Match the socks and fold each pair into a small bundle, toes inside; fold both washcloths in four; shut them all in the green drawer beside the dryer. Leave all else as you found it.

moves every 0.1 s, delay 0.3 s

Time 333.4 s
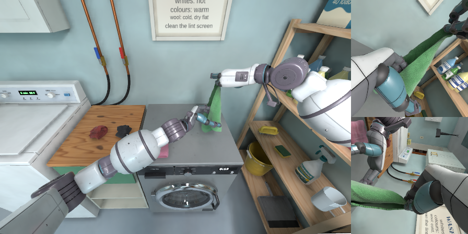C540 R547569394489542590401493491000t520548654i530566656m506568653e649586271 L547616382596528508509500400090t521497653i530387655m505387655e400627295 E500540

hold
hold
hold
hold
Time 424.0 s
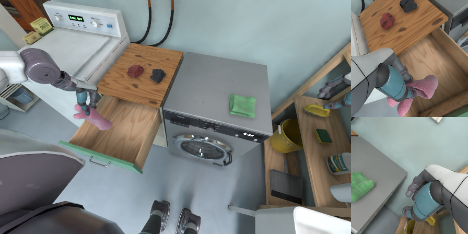C559 R643604331502598517512483598027t521534653i530582654m506582654e649595190 L396636341488591461473460413005t520464655i530440654m506438654e327524263 E517558

L487512494496500502500
L488517494496500501500t502481496
L489522494496500501500
L489526493497500501500
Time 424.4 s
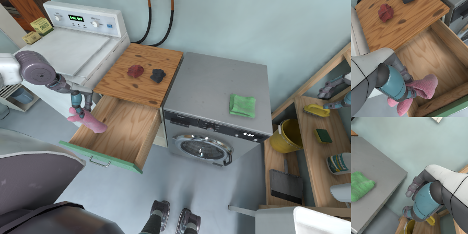C559 R643604331502598517512483598027t521534653i530582654m506582654e649595190 L390638338486589457473455415005t520464655i530440654m506438654e327521261 E517558

L491530492497500501500m500503499
L492531493497500501500
L493529494497500501500
L494527494497500502500t502480495
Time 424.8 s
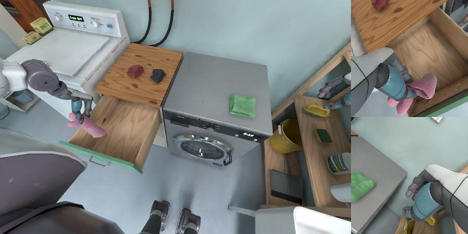C559 R643604331502598517512483598027t521534653i530582654m506582654e649595190 L385647335485587452474450417005t520464656i530440654m506438654e327523263 E517558

L496521496498500501500m500503499
L498516497498500501500
L498508499
L500503499
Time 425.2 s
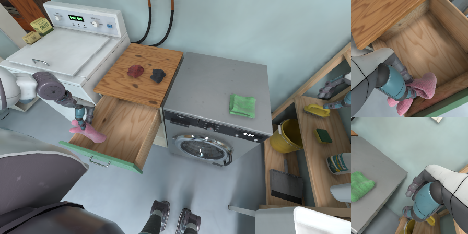C559 R643604331502598517512483598027t521534653i530582654m506582654e649595190 L383659332484584449475446420005t520465656i530440654m506438654e328528268 E517558

hold
hold
Lm501503499
hold
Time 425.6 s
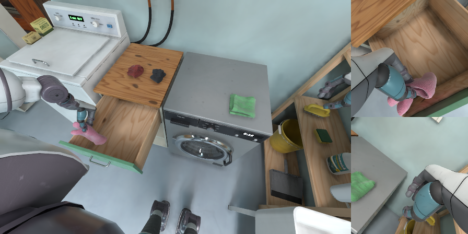C559 R643604331502598517512483598027t521534653i530582654m506582654e649595190 L382662332484584448475445420005t520465656i530440654m505438654e328530269 E517558

hold
hold
hold
hold
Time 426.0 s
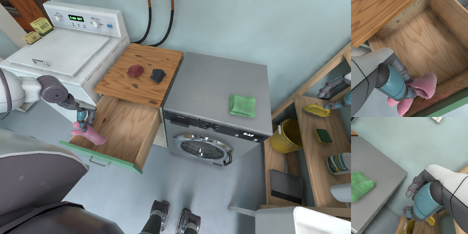C559 R643604331502598517512483598027t521534653i530582654m506582654e649595190 L382662332484584448475445420005t520465656i530440654m506438655e328530269 E517558

hold
hold
hold
L500502499
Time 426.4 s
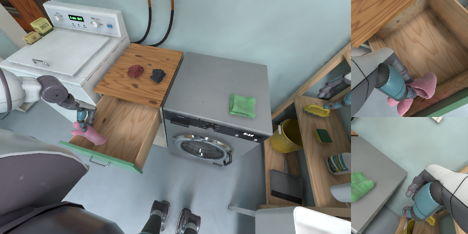C559 R643604331502598517512483598027t521534653i530582654m506582654e649595190 L382662332484584448475445420005t520465656i530440654m506438655e328530269 E517558

L500505498
L500509496
L499512495
L499514495499500500500
L499516495
L499516496
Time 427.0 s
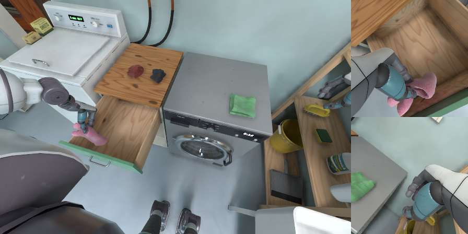C559 R643604331502598517512483598027t521534653i530582654m506582654e649595190 L382664331484584448475445420005t520465656i530440654m506438655e328531270 E517558

L499516496499500500500
L499516497
L499517497
L499516498499500501500
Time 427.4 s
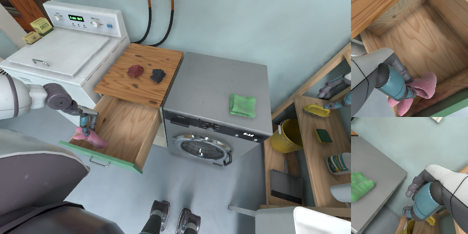C559 R643604331502598517512483598027t521534653i530582654m506582654e649595190 L382670329484583447475445421005t520465656i530440654m506438655e328533271 E517558

L500516498
L501516499
L500516499
L500517500499500500500
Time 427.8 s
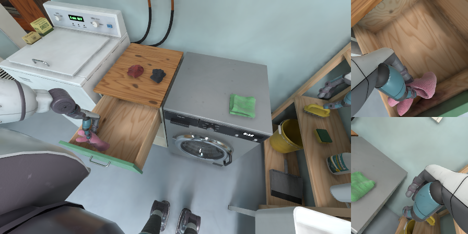C559 R643604331502598517512483598027t521534653i530582654m506582654e649595190 L381677328483582446476443421005t520465656i530440654m506438655e329537274 E517558

L500517501
L501517502498500501500
L501517502
L501517503498500501500
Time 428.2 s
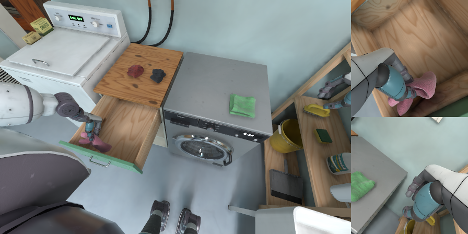C559 R643604331502598517512483598027t521534653i530582654m506582654e649595190 L381684328483582445476442422005t520465656i530440654m506438655e329542276 E517558

L501516504
L502513506498500501500
L502512508497500501500
L504510512497500501500
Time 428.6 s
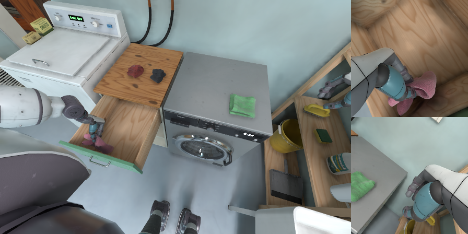C559 R643604331502598517512483598027t521534653i530582654m506582654e649595190 L382691328483580443476440423005t520465656i530440654m506438655e331548279 E517558

L504510514497501501500
L505509515497501501500
L505510515496500501500e509517514
L504510514496500502500e510516515
